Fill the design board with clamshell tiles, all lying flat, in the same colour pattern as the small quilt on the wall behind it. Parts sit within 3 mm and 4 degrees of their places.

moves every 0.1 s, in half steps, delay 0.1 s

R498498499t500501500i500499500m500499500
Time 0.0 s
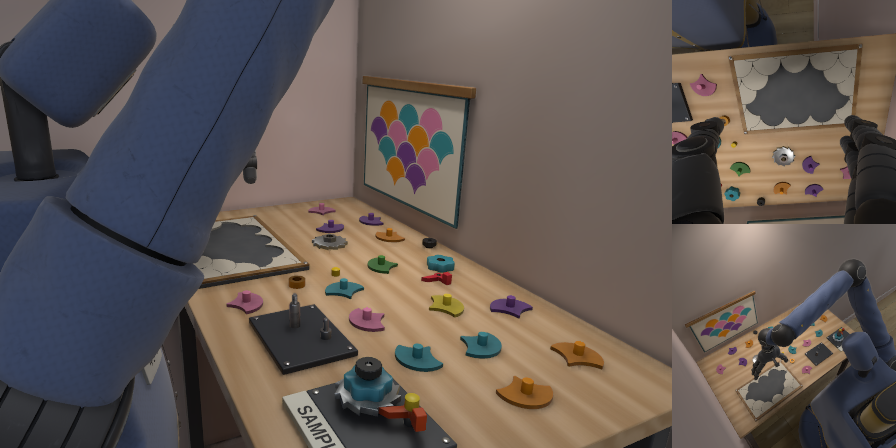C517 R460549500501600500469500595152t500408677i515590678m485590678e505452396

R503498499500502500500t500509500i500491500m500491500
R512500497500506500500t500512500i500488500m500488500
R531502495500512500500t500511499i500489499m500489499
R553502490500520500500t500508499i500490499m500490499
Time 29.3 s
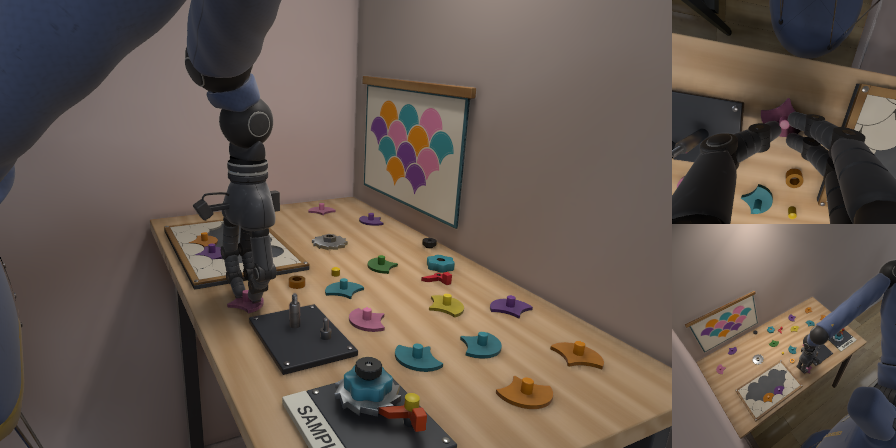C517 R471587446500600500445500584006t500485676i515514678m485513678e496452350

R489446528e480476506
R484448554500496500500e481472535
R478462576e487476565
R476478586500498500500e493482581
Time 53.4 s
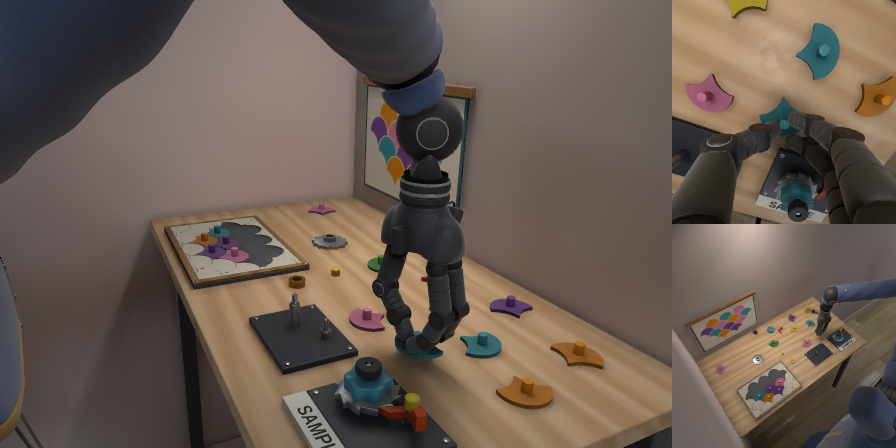C517 R531580406501600500565499424006t500485676i515514678m485512677e493471306

R468444540499566502500e499474526
R461458550499570502500e504478535
R458468558499570502500e508480539
R455478558499572502500e512486541
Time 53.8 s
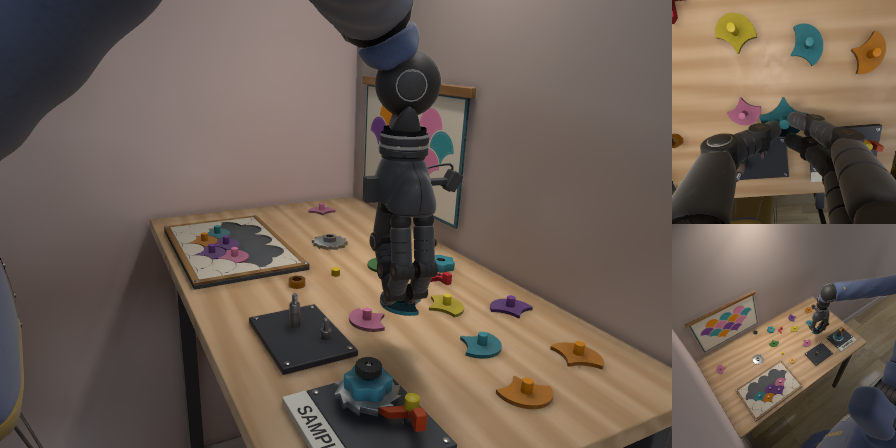C517 R523571417500600499519499402006t500485676i515514678m485512677e493465314

R452486559500572500500e514488542
R450494560500570500500e515492543
R452496561499570502500e518496546
R452498559501572503500e516498545
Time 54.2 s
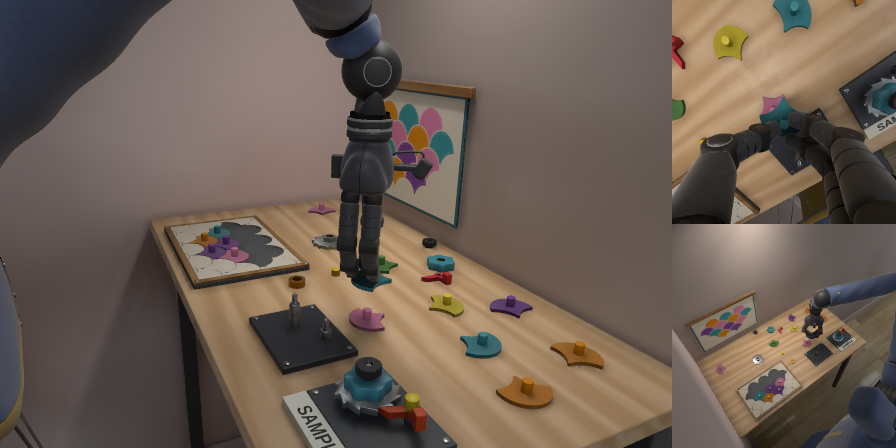C517 R513569430500600498464499407006t500485676i515514678m485512677e496461326

R454496560502572501500e515496544
R452496559500572500500e516498547
R452498561499572502500e514496551
R452498561501572503500
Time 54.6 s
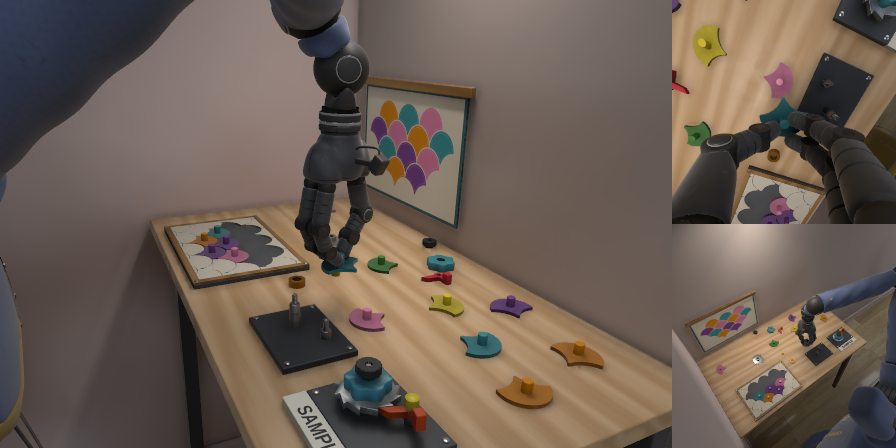C517 R503569444499600499420499440006t500485676i515514678m485512677e498459338

R452496561502570501500
R452498559500570500500e513500552
R452498559500572500500e510498555
R452496561500572500500e511500556
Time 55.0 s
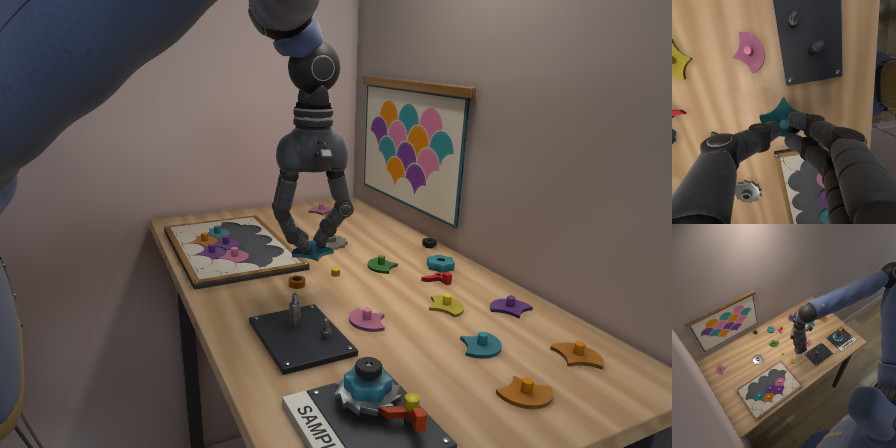C517 R493569457500600500400500490006t500485676i515514678m485512677e500457351

R452498561502572501500e511502558
R453500562502570501500e511504558
R452502559499570502500e511508562
R452506559499572502500e510510564
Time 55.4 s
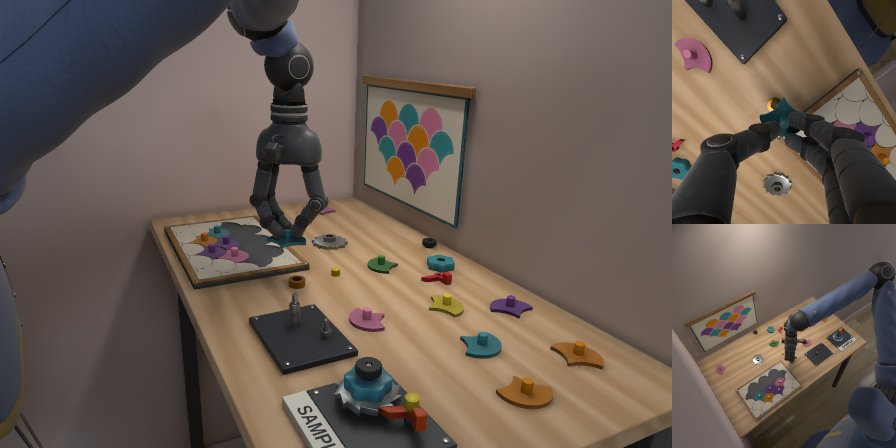C517 R482570471500600500410500543006t500485676i515514678m485512677e502457366

R452514559500572500500e510512564
R456524557500572500500e514520564
R461534550502570501500e516528560
R474546532502556501500
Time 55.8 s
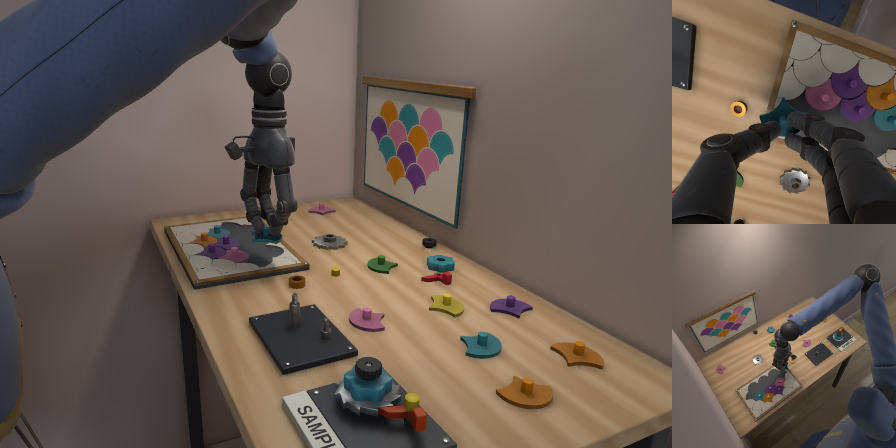C517 R473575484500600500446500584006t500485676i515514678m485512677e503460382

R486548516500536500500
R494532504500518500500
R497514501
R496504500
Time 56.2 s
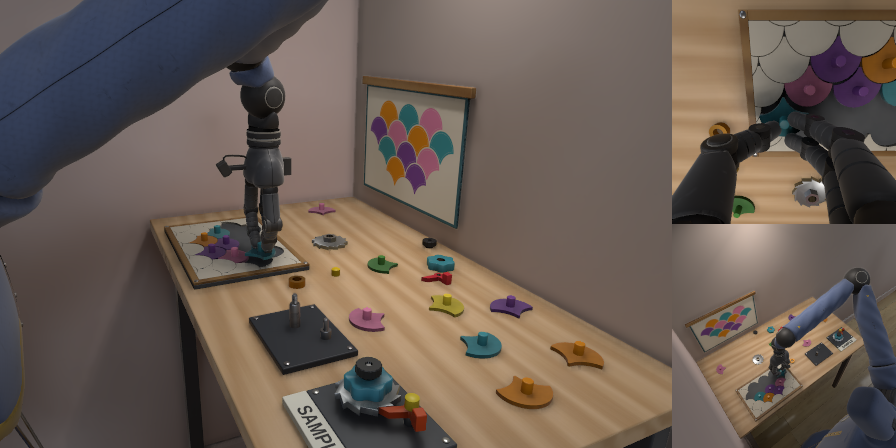C517 R471583486500600500461500592006t500485676i515514678m485512677e506465386

hold
hold
hold
R495502497501506498500
R489506495501510498500
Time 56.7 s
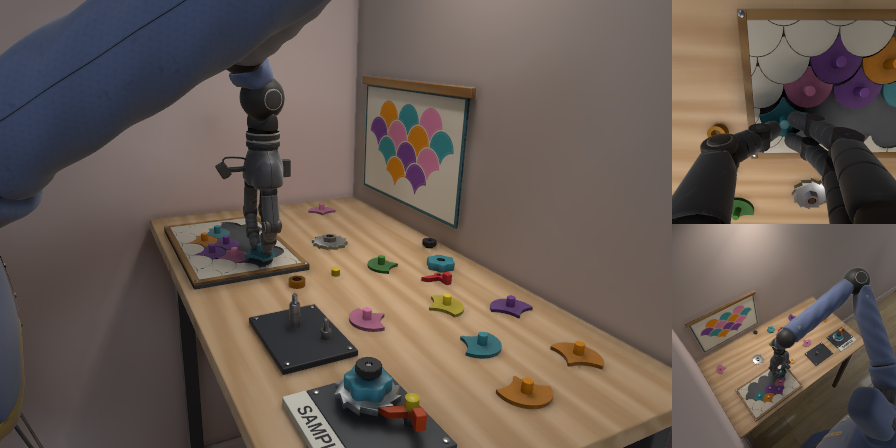C517 R471583486500600501461499592006t500485676i515514678m485512677e507465386

R490506498
R496504500
R497506501
R497506501
